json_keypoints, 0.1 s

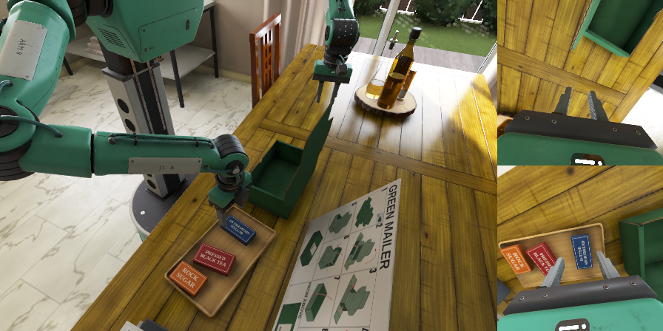R 553 -260 88, 0 0 -100, 5 100 0, 63. L 593 214 213, 0 -1 -100, -93 -36 1, 34. Base. Camera 823 -590 688, -39 59 -70, 83 56 1
{"right": {"points": [553.4, -260.0, 208.1, 550.9, -301.5, 88.0, 555.4, -218.2, 88.2]}, "left": {"points": [593.5, 215.3, 332.8, 568.3, 203.9, 213.0, 618.6, 223.4, 212.7]}, "base": [0.0, 0.0, 0.000]}

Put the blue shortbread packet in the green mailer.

{"right": {"points": [561.1, -257.8, 190.2, 558.2, -299.2, 70.1, 563.3, -216.0, 70.3]}, "left": {"points": [592.9, 214.6, 332.0, 567.9, 203.3, 212.1, 618.1, 222.9, 211.9]}}
